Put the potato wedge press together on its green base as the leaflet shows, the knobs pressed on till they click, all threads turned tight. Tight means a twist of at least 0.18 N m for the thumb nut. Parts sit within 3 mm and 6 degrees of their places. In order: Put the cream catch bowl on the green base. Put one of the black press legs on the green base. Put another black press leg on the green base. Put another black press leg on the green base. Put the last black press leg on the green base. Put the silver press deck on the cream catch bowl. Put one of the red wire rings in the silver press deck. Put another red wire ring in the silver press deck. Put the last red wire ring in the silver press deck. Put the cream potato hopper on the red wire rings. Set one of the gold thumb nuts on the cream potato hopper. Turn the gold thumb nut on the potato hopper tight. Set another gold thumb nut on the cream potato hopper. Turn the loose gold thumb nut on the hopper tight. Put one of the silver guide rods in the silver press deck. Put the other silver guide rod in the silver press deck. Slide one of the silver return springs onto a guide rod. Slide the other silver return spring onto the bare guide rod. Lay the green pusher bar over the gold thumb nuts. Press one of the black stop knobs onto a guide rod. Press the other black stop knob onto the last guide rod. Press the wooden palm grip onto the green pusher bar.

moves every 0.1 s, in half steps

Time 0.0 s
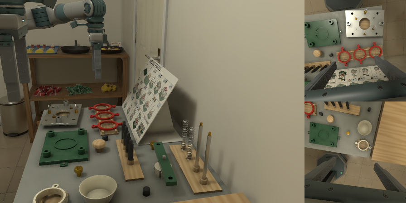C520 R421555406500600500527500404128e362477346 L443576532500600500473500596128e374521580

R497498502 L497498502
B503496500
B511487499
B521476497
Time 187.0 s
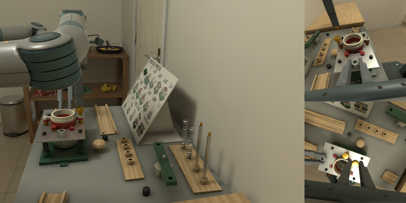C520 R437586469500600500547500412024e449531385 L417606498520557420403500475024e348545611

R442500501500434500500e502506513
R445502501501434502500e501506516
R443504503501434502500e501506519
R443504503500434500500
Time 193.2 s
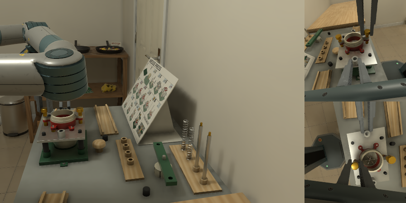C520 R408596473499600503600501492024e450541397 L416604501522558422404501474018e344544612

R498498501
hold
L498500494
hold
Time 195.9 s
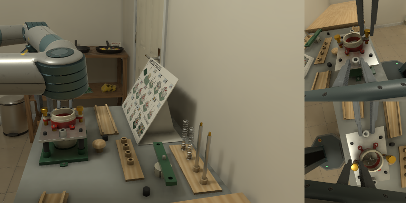C520 R408596474499600504600501492025e450540398 L417605500521558421403500475033e346545612

L502504482499502498500
L501504484498504501500
L495502486498504501500
hold
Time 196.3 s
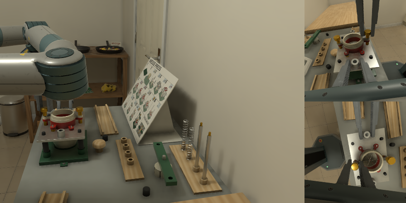C520 R407595474499600504600502492026e450540398 L417606497520557420403500476033e348546611

R501502497
hold
hold
L497504499501500502496
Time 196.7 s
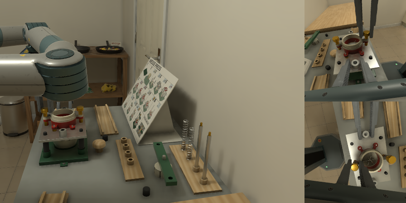C520 R408596473499600504600501492026e450540398 L417606497519557420403500477034e348546611

R502502499502500499500 L497496495500500500500
hold
hold
R503506498
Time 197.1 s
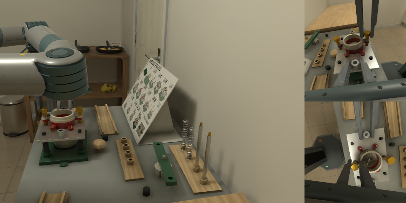C520 R408595474500600504600500492025e450540398 L417606496519557420403500477030e348546611

hold
hold
L498500497
R499498498 L499498498500500500500
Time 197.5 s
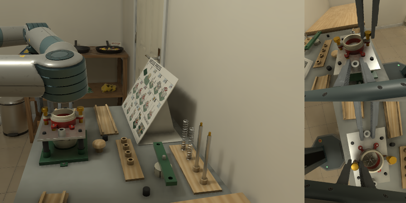C520 R408597473498600504600502492025e450541397 L418606495521556420403501476030e349546611

hold
hold
L502502496
hold
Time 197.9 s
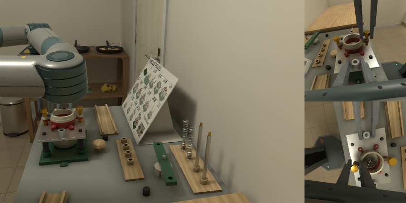C520 R408597474497600504600503492025e450542397 L417605497519557420403500477033e348546611

hold
R491496504501498504500 L494502495500502500500
hold
hold
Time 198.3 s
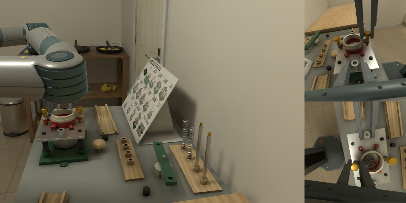C520 R408596474498600505600503492025e450542397 L417606496520556420403501476031e348546611

L496498498500500500500
hold
hold
hold
